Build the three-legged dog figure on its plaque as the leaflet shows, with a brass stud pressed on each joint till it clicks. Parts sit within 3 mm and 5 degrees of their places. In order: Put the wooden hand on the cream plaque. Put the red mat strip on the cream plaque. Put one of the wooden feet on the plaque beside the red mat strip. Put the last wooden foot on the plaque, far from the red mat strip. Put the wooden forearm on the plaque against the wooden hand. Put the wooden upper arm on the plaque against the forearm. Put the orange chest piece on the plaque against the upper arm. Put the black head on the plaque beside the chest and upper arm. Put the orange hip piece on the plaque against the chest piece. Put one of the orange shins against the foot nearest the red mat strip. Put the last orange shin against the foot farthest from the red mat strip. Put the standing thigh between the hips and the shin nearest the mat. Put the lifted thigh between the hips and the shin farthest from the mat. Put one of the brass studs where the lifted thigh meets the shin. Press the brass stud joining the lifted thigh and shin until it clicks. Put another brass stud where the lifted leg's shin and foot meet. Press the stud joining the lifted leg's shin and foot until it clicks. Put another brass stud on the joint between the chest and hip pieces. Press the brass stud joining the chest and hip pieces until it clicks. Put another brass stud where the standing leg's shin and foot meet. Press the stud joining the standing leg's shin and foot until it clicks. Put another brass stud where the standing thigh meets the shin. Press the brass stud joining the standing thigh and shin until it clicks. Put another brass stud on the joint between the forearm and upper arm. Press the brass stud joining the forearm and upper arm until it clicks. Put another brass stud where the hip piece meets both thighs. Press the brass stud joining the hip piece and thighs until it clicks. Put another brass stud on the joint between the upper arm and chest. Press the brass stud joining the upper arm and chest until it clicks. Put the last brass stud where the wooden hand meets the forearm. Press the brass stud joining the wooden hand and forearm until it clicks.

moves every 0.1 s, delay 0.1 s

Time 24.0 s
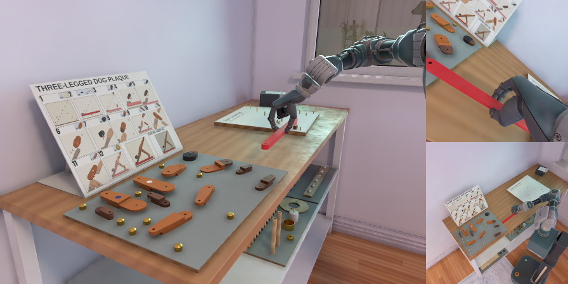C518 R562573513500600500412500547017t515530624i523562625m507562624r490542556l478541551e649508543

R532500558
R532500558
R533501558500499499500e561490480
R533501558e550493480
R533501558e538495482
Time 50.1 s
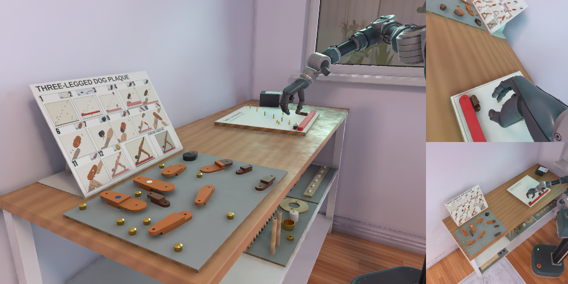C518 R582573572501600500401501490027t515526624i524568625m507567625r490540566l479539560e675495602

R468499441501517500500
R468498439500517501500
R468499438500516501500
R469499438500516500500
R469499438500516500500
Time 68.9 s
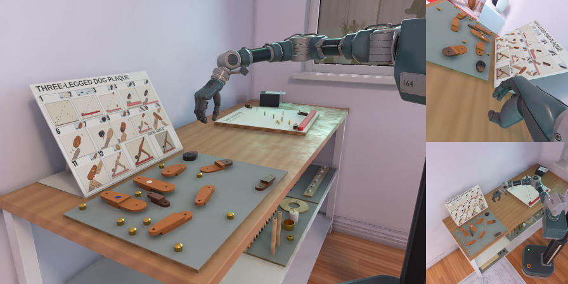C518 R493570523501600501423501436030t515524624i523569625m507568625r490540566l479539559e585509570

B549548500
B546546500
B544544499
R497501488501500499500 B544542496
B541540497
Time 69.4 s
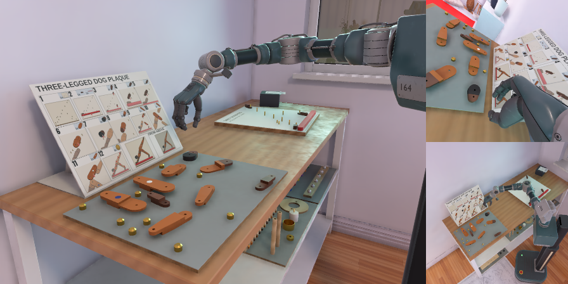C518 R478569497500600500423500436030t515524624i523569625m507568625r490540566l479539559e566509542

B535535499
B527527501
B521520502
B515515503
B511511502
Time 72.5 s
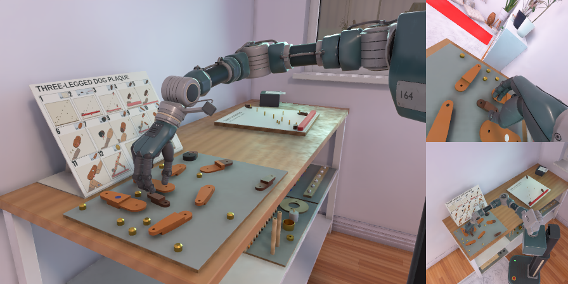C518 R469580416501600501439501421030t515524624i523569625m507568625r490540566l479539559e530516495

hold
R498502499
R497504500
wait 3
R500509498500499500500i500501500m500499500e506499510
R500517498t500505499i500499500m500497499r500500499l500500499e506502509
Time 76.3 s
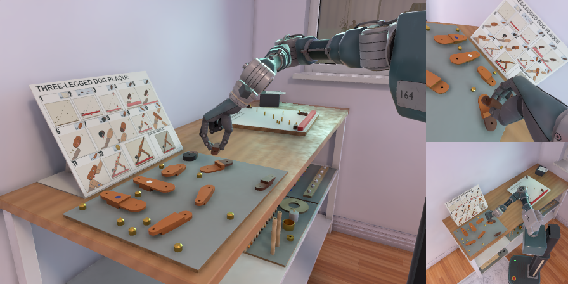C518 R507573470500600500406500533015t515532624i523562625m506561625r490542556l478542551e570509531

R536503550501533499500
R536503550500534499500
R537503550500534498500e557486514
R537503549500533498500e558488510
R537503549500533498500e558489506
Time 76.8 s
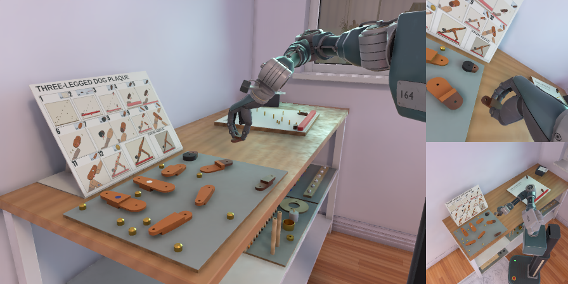C518 R526573496500600500439500580015t515532624i523562625m506561625r490542556l478542551e590504536

R537503549500533499500e560487504
R536502550501533499500e558488501
R536501550501533499500e556490498
R536502549500533499500
R536502549500533499500
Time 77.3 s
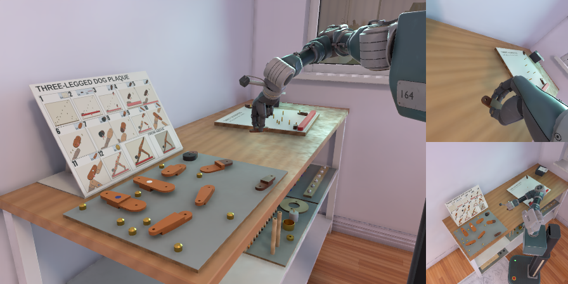C518 R545574522500600500493500600015t515532624i523562625m506561625r490542556l478542551e611500537

R536501549500533499500
R535500549500533499500e542496492
R535500549500533500500e536499491
R536501548500533500500e531500491
R536501548500533500500e525501492
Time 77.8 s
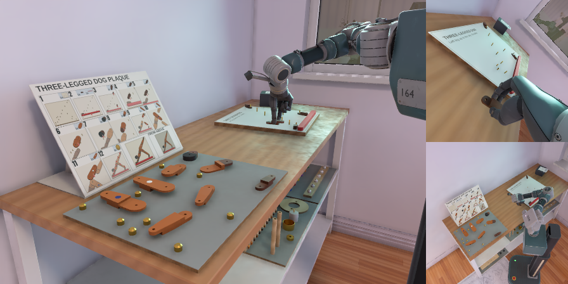C518 R564574548500600499549501587015t515532624i523562625m506561625r490542556l478542551e627498534

R535501549500533499500e517503495
R534501548500532499500e511504497
R531503543500529500500e507505498
R528504537501525500500e501506500
R519508525501518500500
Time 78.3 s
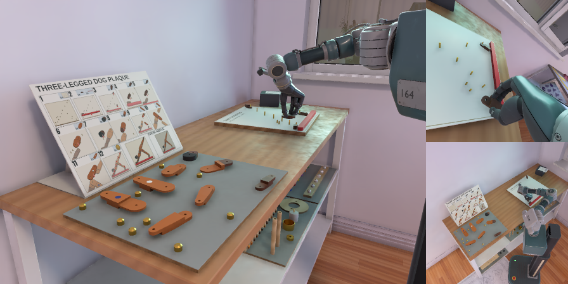C518 R582575572500600499588501548015t515532624i523562625m506561625r490542556l478542551e632500533

R510510514500510499500
R503508505500504499500
hold
hold
hold
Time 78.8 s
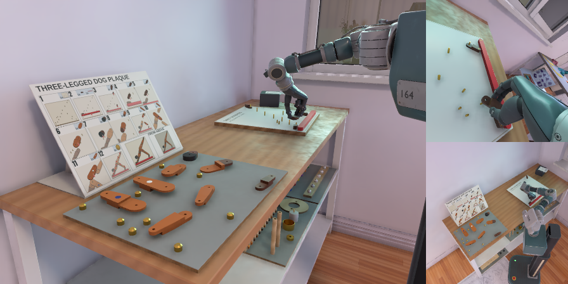C518 R586577578500600500593500536015t515532624i523562625m506561625r490542556l478542551e631501533

hold
hold
R499500497
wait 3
R498502497
R497504496
R497504496
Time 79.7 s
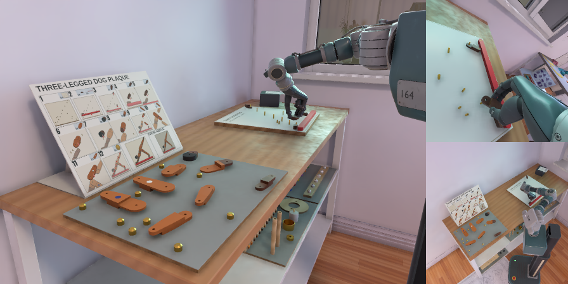C518 R586578578500600500593500536015t515532624i523562625m506561625r490542556l478542551e630501533

hold
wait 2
R499501497
R499502497
R500505498
R499508498
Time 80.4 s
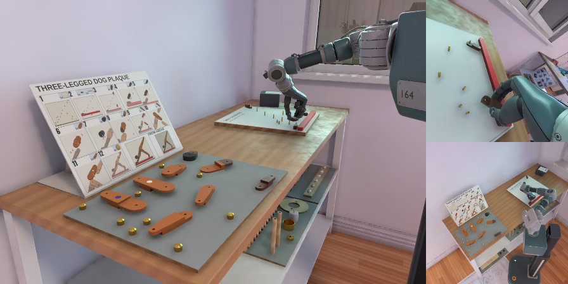C518 R586579577500600500593500536015t515532624i523562625m506561625r490542556l478542551e630501533

R499510498
R499511498
R499511498
R499510498
hold
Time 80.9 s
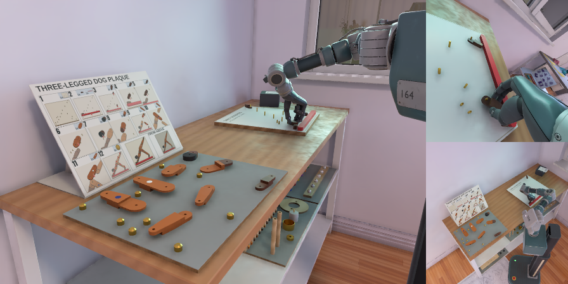C518 R586584578500600500593500536015t515532624i523562625m506561625r490542556l478542551e629503534

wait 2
Rt501516495i499492498m499492497
Rt500505498i500497499m500497499
Rt500499500i500501500m500501500
Rt500499500i500501500m500501500
Rt500499500i500502500m500502500
Rt500498500i500502500m500503500
Rt500494500i500506500m500507500r500499501l500499501
Rm500509500r500497503l500499504
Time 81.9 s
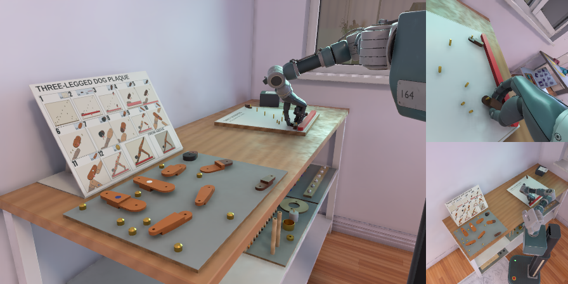C518 R586585578500600500593500536023t515527624i524566625m506564624r490542557l478541552e628503534

Rm500510501r500499506l500499503
Rm500509501r500500505l501498503
Rm500509502r500499503l501498503
R501500498r500500502l501499503
R501497498m500508502r500500502
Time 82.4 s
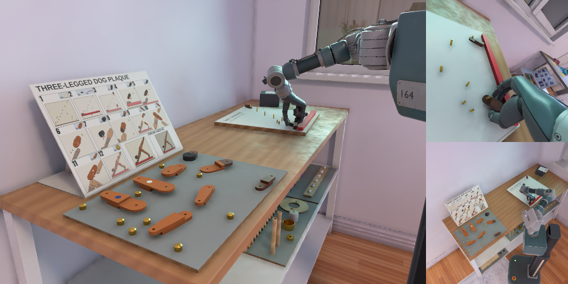C518 R585585578500600500593500536031t515524624i524570625m507569624r490539563l479539557e628503534

R501487498r500500502l501500502
R501475497500498501500m499505501r500500502l500500502
R499459496500489501500m500499500e518490493
R498447495500479500500m500495499e523484490
R496438493500472500500e526480487
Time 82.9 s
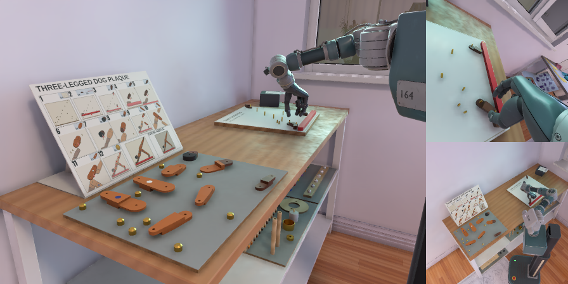C518 R586569577500600500587500549034t515524624i524570625m506574626r490540566l478539559e635497531

R494434490500469500500m500496500e529480484
R489434484501468500500
R485437478501468500500
R477445468500467500500
R471456458500467499500
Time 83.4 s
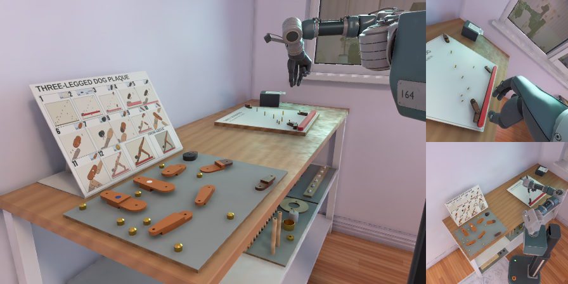C518 R580537568500600500549500587032t515524624i524570625m506570625r490540566l478539559e647487523

R464473449500468499500
R461488444500468500500
R460497444500469500500
R463499447499471500500e497511505
R468500455499477500500e495512506
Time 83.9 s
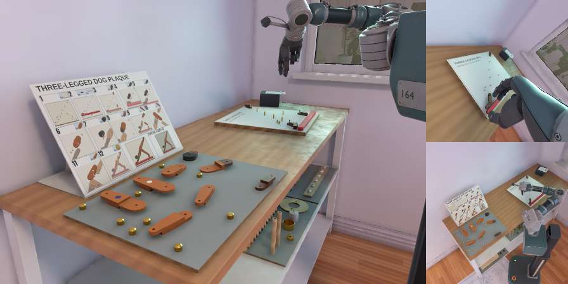C518 R563530543501600501496499600032t515524624i524570625m506570625r490540566l478539559e643486525

R475500466499484501500
R485501480499491500500
hold
R498500497
hold
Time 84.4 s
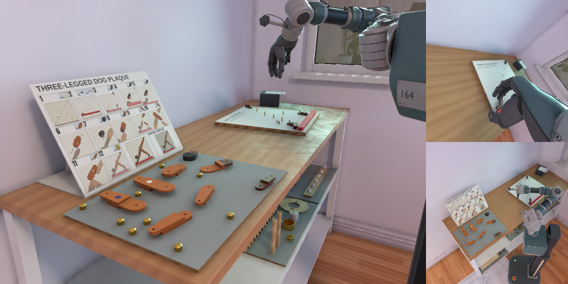C518 R557530534501600500481500598032t515524624i524570625m506570625r490540566l478539559e639487528

B499499499
B496494491
B490486477
B483476459
B476467444
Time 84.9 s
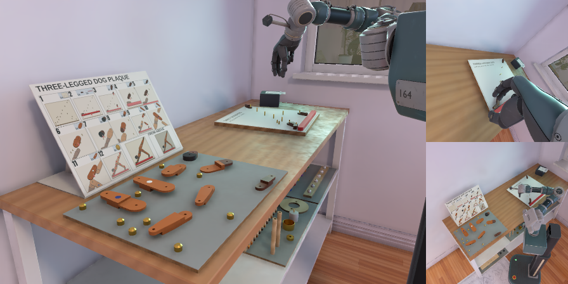C518 R565530543501600500486500599032t515524624i524570625m506570625r490540566l478539559e648487532

B472461434
B470459430
B470460431
B473464437
B477470447
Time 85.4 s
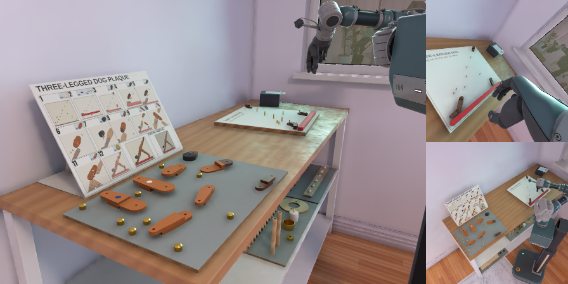C518 R608530578500600500510500599032t515524624i524570625m506570625r490540566l478539559e685487547

B484478461
B491488479
hold
hold
hold
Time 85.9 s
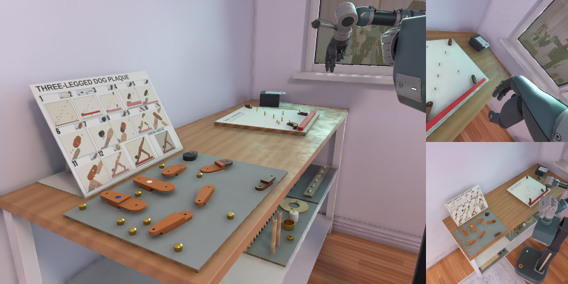C518 R622530585501600500517500599032t515524624i524570625m506570625r490540566l478539559e698488549

hold
hold
hold
R490502494500495500500
R481504489500489500500
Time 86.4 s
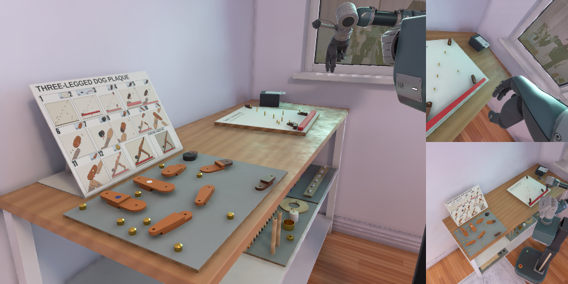C518 R621530585500600500515500599032t515524624i524570625m506570625r490540566l478539559e698488548

R470507484500481500500
R463509480500475500500
R458510477500471500500
R455511475500469500500
R454511475500467500500e488511513
